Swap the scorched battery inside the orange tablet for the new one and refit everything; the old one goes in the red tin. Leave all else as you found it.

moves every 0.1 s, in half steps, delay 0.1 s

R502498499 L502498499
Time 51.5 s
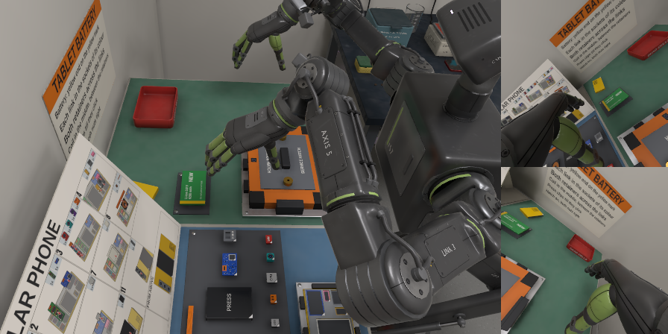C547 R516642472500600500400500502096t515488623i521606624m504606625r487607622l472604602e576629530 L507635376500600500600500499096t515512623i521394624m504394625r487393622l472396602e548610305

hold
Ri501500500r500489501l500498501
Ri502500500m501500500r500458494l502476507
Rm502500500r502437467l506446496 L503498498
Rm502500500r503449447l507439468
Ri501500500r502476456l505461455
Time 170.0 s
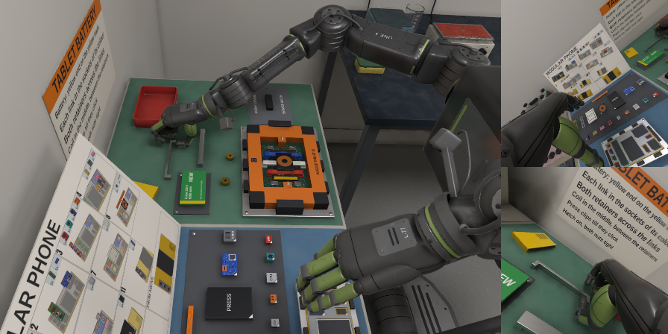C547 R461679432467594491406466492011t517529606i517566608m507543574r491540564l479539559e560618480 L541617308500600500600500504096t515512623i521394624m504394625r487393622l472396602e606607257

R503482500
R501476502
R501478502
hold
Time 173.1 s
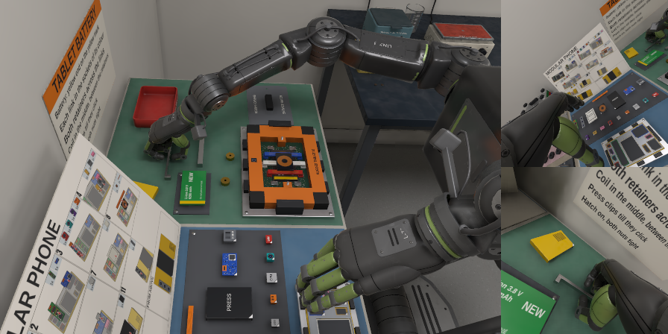C547 R462680420500600500400500497007t517531606i518563607m506543574r490540566l479539559e552617459 L541617308500600500600500504096t515512623i521394624m504394625r487393622l472396602e606607257

hold
hold
hold
Rt500505500i500495500
hold
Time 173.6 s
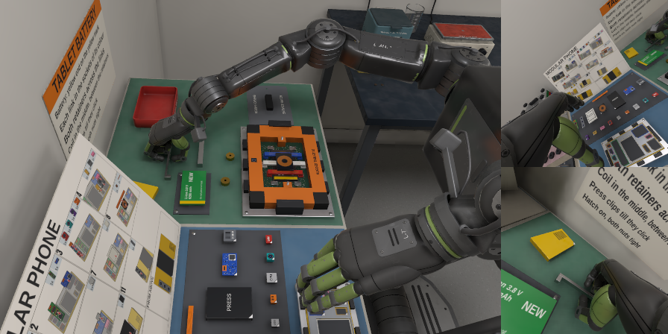C547 R462681420500600500400500497006t517531606i518562608m506543574r490540566l479539559e552617459 L541617308500600500600500504096t515512623i521394624m504394625r487393622l472396602e606607257

R504498502
Ri500495500
Rt500501500
Rt500497500i500495500
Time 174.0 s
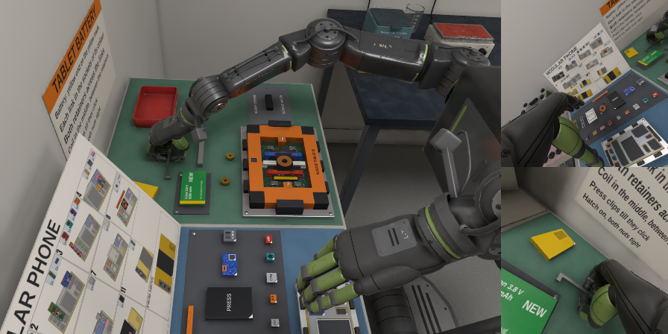C547 R462681420500600500400500497000t517536606i519556608m506543574r490540566l479539559e552617459 L541617308500600500600500504096t515512623i521394624m504394625r487393622l472396602e606607257

Rt500498500i500497500
R501498502t500501499i500498499m500500499r500500499
Rt501505498i501496497m500500497r500500497l501500497
Rt501506498
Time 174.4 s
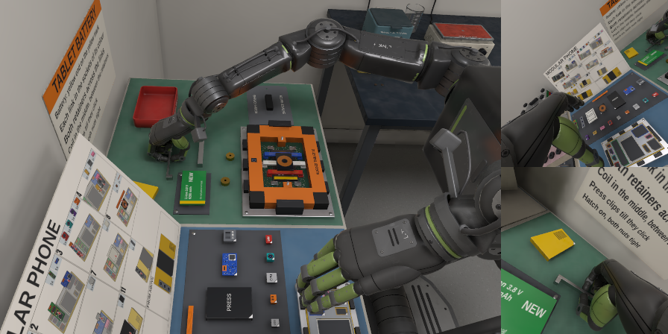C547 R462681420500600500400500497000t517536606i519553607m507543573r490540565l479539559e552617459 L541617308500600500600500504096t515512623i521394624m504394625r487393622l472396602e606607257

Rm500500497r500500497
Rm500500497r500500497l501500497
Rm500500497
Rm500500497r500500497
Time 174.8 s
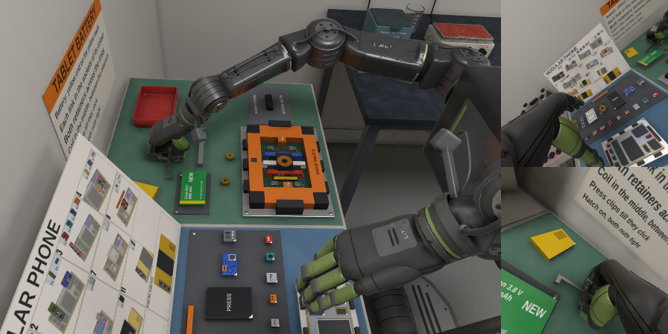C547 R462681420500600500400500497000t518537606i519553607m507543569r490540561l479539555e552617459 L541617308500600500600500504096t515512623i521394624m504394625r487393622l472396602e606607257

Rm500500497r500501497l500500498
Rl501499500
hold
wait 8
R502476503
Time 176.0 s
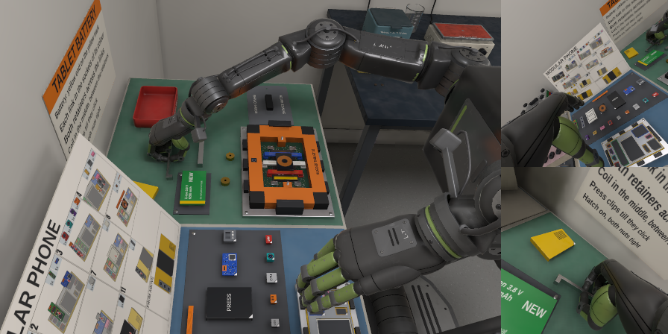C547 R462681419500600500400500497000t518537606i519553607m507543566r490541559l480538554e552617459 L541617308500600500600500504096t515512623i521394624m504394625r487393622l472396602e606607257

R502450503e504470502
R505424504
R513414510
R535432536
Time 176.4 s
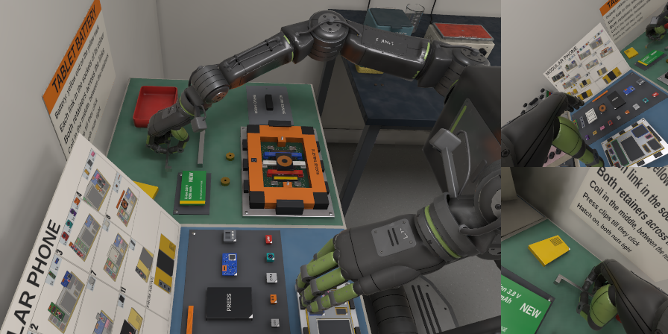C547 R463669420500600500400500497000t518537606i519553607m507543566r490541559l480538554e553609461 L541617308500600500600500504096t515512623i521394624m504394625r487393622l472396602e606607257

R562462561
R576484575e550470600
R580494580e558478597
R580498577e560492590
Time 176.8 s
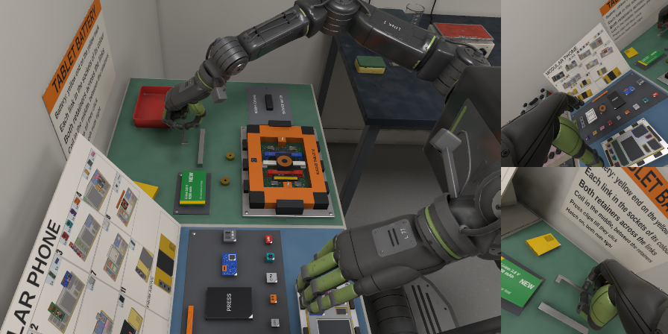C547 R476662433499600500400499497000t518537606i519553607m507543566r490541559l480538554e564602482 L541617308500600500600500504096t515512623i521394624m504394625r487393622l472396602e606607257

R580500577e567498587
R580500577499498498500e574500582
R580502577
R580500577
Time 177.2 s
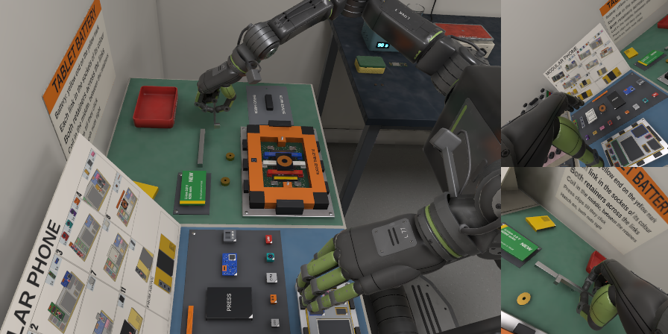C547 R493662450499600500400499497000t518537606i519553607m507543566r490541559l480538554e580602500 L541617308500600500600500504096t515512623i521394624m504394625r487393622l472396602e606607257

R580500577
R579498576
R579500576
R579500576
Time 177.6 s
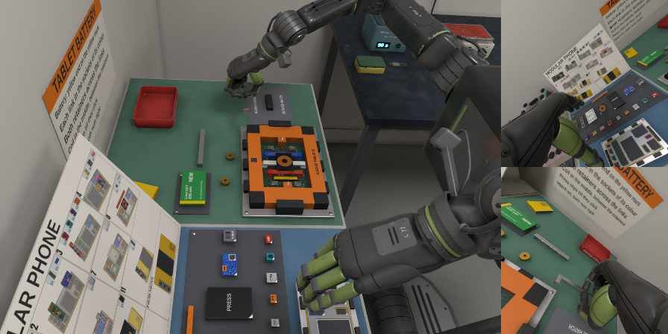C547 R510662467500600500400500497000t518537606i519553607m507543566r490541559l480538554e600609514 L541617308500600500600500504096t515512623i521394624m504394625r487393622l472396602e606607258

R575506571
R556532553
R534558531
R515560513
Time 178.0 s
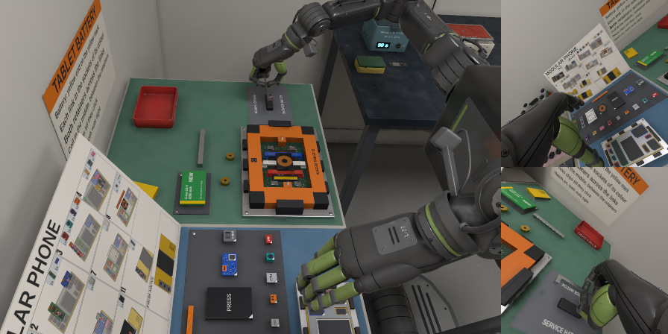C547 R524667480500600500400500497000t518537606i519553607m507543566r490541559l480538554e616618519 L541617308500600500600500504096t515512623i521394624m504394625r487393622l472396602e606607258

R502546503
R499526498
R502512499
R502504499
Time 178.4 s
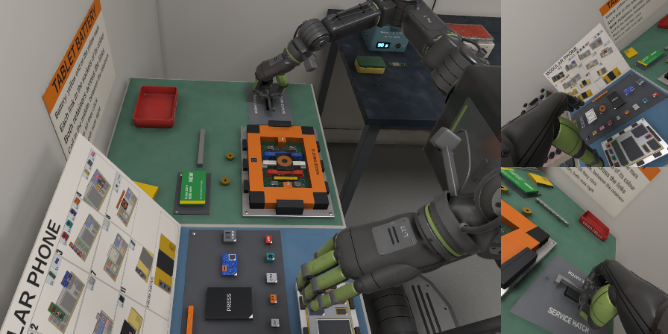C547 R525676481500600500400500497000t518537606i519553607m507543566r490541559l480538554e616619519 L541617308500600500600500504096t515512623i521394624m504394625r487393622l472396602e606607258

R502502499
R500500500
hold
hold
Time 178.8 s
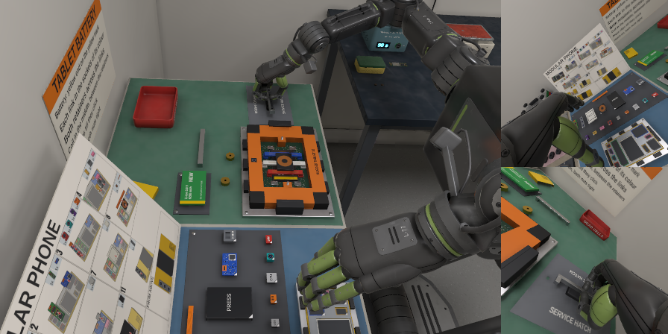C547 R525677481500600500400500497000t518537606i519553607m507543566r490541559l480538554e616619519 L541617308500600500600500504096t515512623i521394624m504394625r487393622l472396602e606607258

hold
hold
hold
R500496497
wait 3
Rt500502499i500498499l500500501
Rt501500500i500499500l500500501
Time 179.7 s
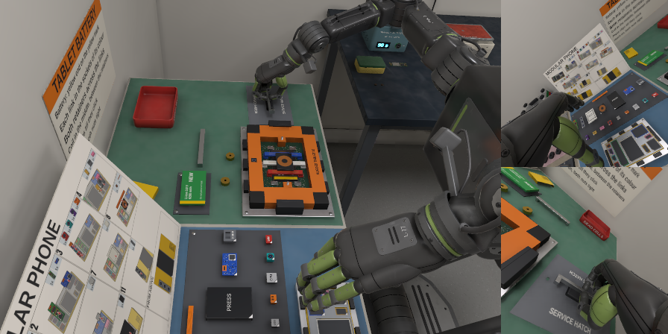C547 R525677481500600500400500497000t518537606i519553607m507543566r490541559l480538554e616619519 L541617308500600500600500504096t515512623i521394624m504394625r487393622l472396602e606607258

Rt500498500i500502500l501500500
Rt500495500i500505500l501500500
Rt500490500i499512500m500500502r500500502l500500501
Rt500492502m500500505
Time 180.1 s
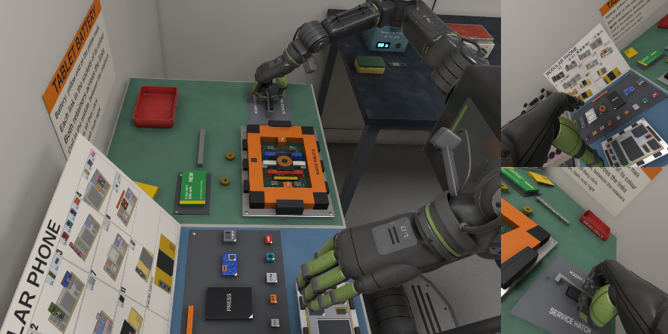C547 R525677481500600500400500497005t518531606i519559607m507543566r490541559l479538555e616619519 L541617308500600500600500504096t515512623i521394624m504394625r487393622l472396602e606607258

Rt500497501i499507500m500500506l500500502
Rm500500505r500500502l500500502
R502498499
Rm500500502r500500502l500500502
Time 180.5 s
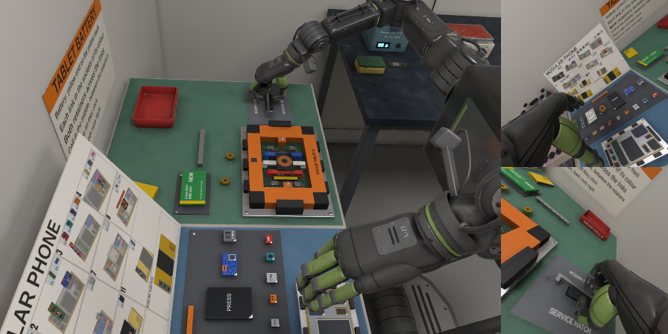C547 R525677481500600500400500497011t518528607i518566607m507543573r490541562l479538557e616619519 L541617308500600500600500504096t515512623i521394624m504394625r487393622l472396602e606607258

R502494499r500500502
R502492499
R500488500r500500502l500501501
R500482500r500500502
R502474499l500501501
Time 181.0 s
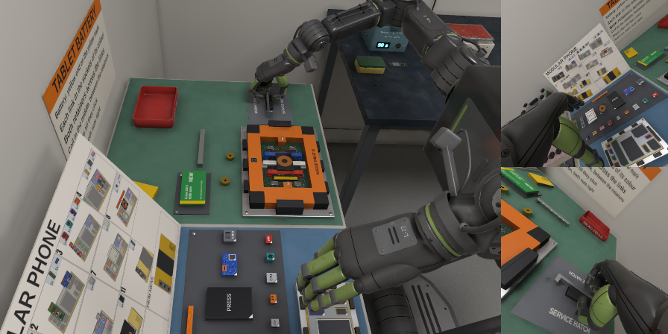C547 R525675481500600500400500497011t518528607i518566607m507543574r490541564l479538559e616619519 L541617308500600500600500504096t515512623i521394624m504394625r487393622l472396602e606607258

R502468499r500499501
R502472499r500499501
hold
R502494499
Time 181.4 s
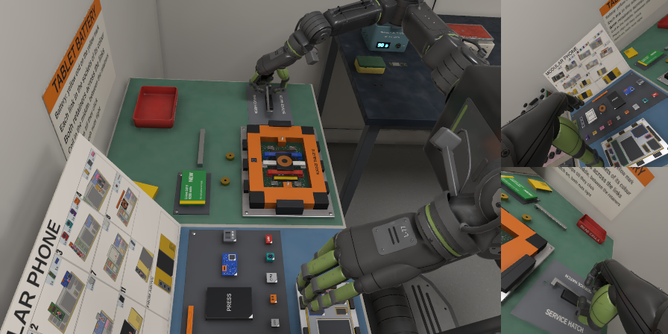C547 R525669481500600500400500497011t518528607i518566607m507543574r490540566l478539559e616618519 L541617308500600500600500504096t515512623i521394624m504394625r487393622l472396602e606607258

hold
R500498500
hold
hold
R509510498500502500500
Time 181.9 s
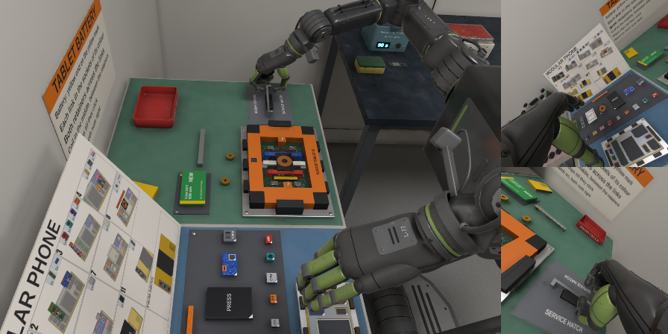C547 R525669481500600500400500497011t518528607i518566607m507543574r490540566l478539559e616618519 L541617308500600500600500504096t515512623i521394624m504394625r487393622l472396602e606607258

R513522497500506500500
R510524500
R504520499
R502516499
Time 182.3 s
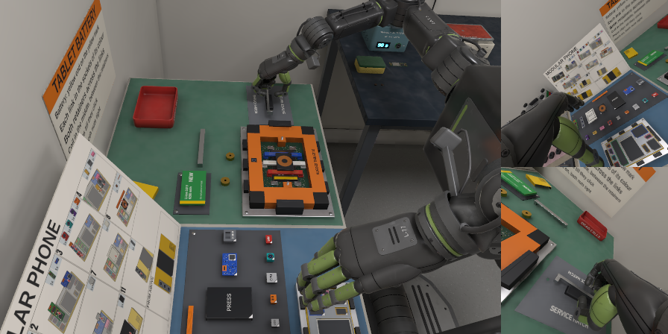C547 R527674481500600500400500499011t518528607i518566607m507543574r490540566l478539559e617619519 L541617308500600500600500504096t515512623i521394624m504394625r487393622l472396602e606607258

R502510499
R503504500
R507500499
R509498498
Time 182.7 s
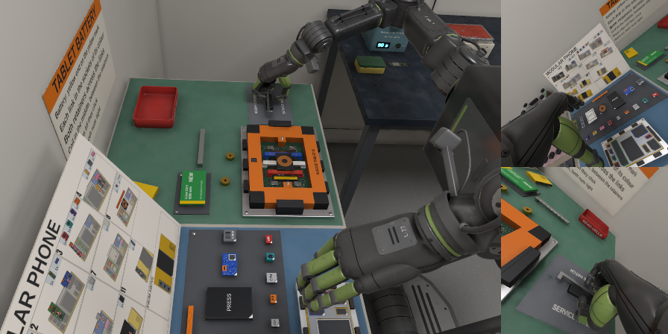C547 R527676481500600500400500499011t518528607i518566607m507543574r490540566l478539559e618620519 L541617308500600500600500504096t515512623i521394624m504394625r487393622l472396602e606607258

R507498499
R507498499
R507498499
R507498499
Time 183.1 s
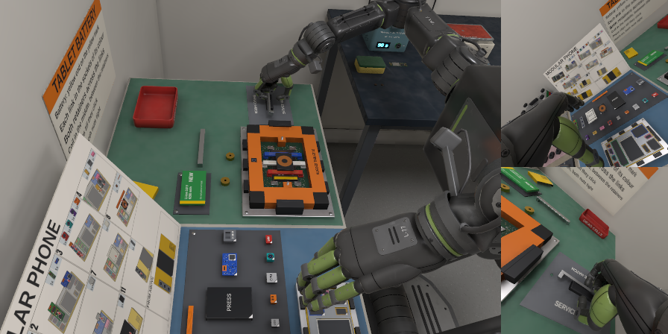C547 R529676481500600500400500499011t518528607i518566607m507543574r490540566l478539559e619620520 L541617308500600500600500504096t515512623i521394624m504394625r487393622l472396602e606607258

R506498501
hold
R502496499
R499492498
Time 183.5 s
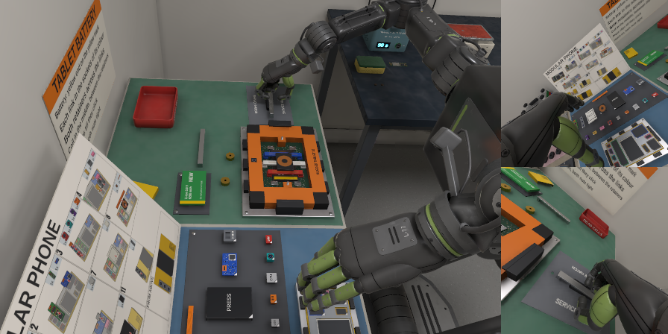C547 R529676481500600500400500499011t518528607i518566607m507543574r490540566l478539559e620621520 L541617308500600500600500504096t515512623i521394624m504394625r487393622l472396602e606607258

R496488498
R497478500
R500470500
R500478500
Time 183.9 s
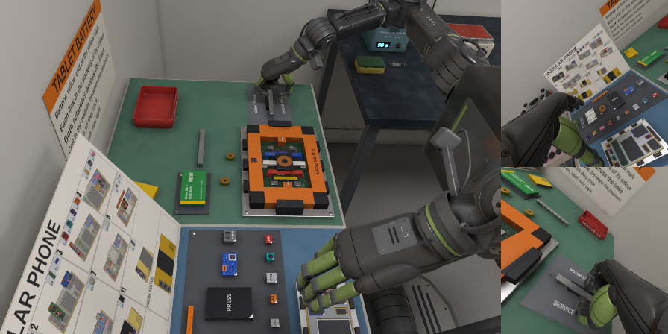C547 R529672481500600500400500499011t518528607i518566607m507543574r490540566l478539559e620620520 L541617308500600500600500504096t515512623i521394624m504394625r487393622l472396602e606607258

hold
hold
hold
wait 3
R500478497t499491501i499509500
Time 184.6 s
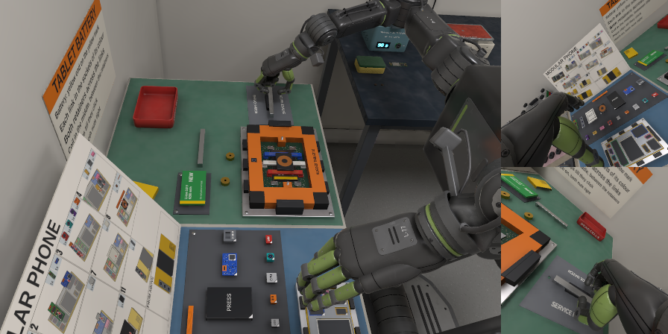C547 R528671481500600500400500499011t518528607i518566607m507543574r490540566l478539559e619620520 L541617308500600500600500504096t515512623i521394624m504394625r487393622l472396602e606607258

R501458492
R505456464i499507500
R507464434t499498499
R505480412e453464488
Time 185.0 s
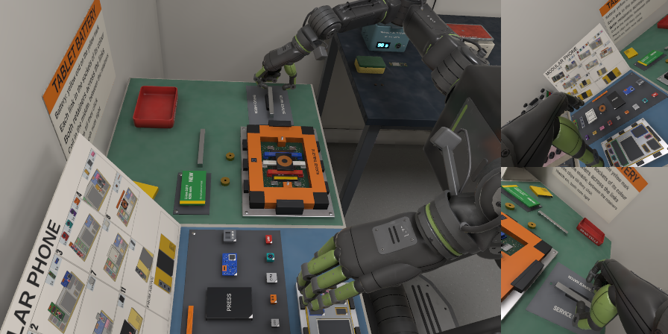C547 R529663473500600500400500499024t517520607i517574608m507543574r490540566l478539559e616618519 L541617308500600500600500504096t515512623i521394624m504394625r487393622l472396602e606607258

R507492401500498500500
R507496398
R509500397500498497500
R509498397
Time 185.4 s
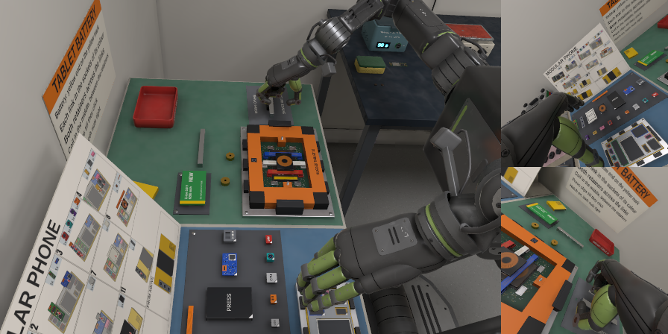C547 R531662451501600500400501498024t516520606i517574608m507543574r490540566l478539559e601608514 L541617308500600500600500504096t515512623i521394624m504394625r487393622l472396602e606607258

R509498397e416454451
R509498397499498498500e416456441
R508502400e419464434
R508520418e428482437
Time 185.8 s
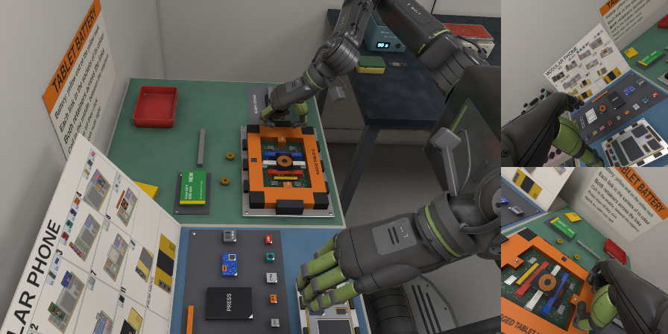C547 R532662428502600500400502497024t516520606i517574608m507543574r490540566l478539559e582599501 L541617308500600500600500504096t515512623i521394624m504394625r487393622l472396602e606607258

R506536439
R504542469
R502536493
R502520503
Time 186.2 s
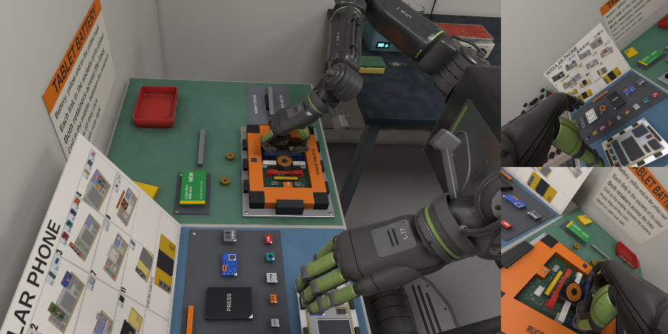C547 R533671420502600500400502497024t516520606i517574608m507543574r490540566l478539559e573601494 L541617308500600500600500504096t515512623i521394624m504394625r487393622l472396602e606607258

hold
hold
hold
hold
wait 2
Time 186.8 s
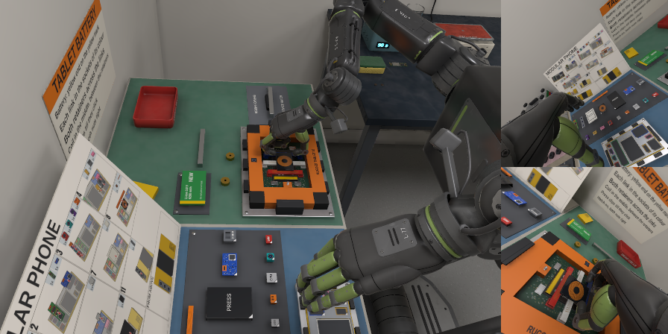C547 R533672420502600500400502497024t516520606i517574608m507543574r490540566l478539559e573602494 L541617308500600500600500504096t515512623i521394624m504394625r487393622l472396602e606607258

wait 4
R502508503
R504516502
R504516502
R503512500
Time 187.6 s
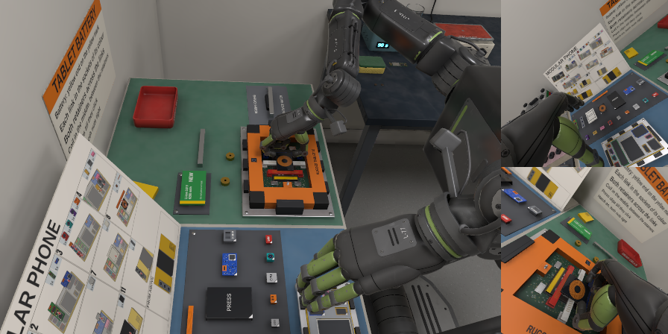C547 R533674420502600500400502497024t516520606i517574608m507543574r490540566l478539559e572603494 L541617308500600500600500504096t515512623i521394624m504394625r487393622l472396602e606607258

R501508502
R501504502
hold
R501500502t500499500
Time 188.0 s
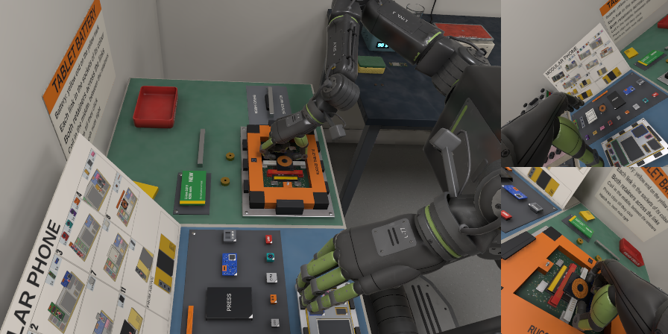C547 R533676420502600500400502497024t516520606i517574608m507543574r490540566l478539559e572604494 L541617308500600500600500504096t515512623i521394624m504394625r487393622l472396602e606607258

hold
hold
Ri500495500
R503498500
Ri500495500
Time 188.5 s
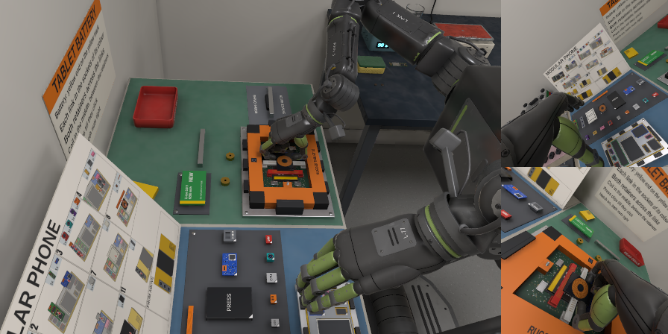C547 R533676420502600500400502497023t516519606i517572608m507543574r490540566l478539559e572604494 L541617308500600500600500504096t515512623i521394624m504394625r487393622l472396602e606607258

Rt500504500i500497499
Rt501511498i502491496m500500497r500501498l501500498
Rt502517495i503486493r500500497
Rt502517495i503484493m500500497l501500497
Rt502517495i503483493m500500497r500500497
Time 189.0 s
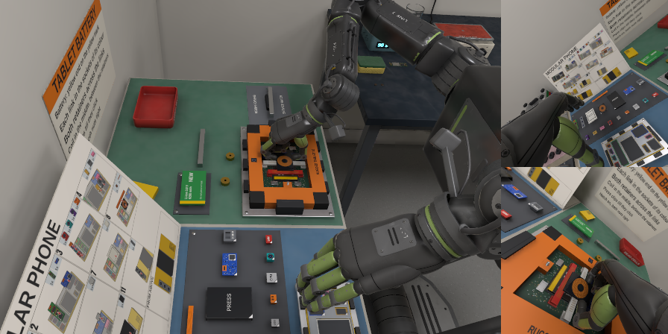C547 R533676420502600500400502497020t517522606i517571607m507543571r491540563l479539557e572604494 L541617308500600500600500504096t515512623i521394624m504394625r487393622l472396602e606607258

Rm500500497r500500497l501500497
Rm500500497
Rm500500497r499500497l500500498
Rm500500497l500500498
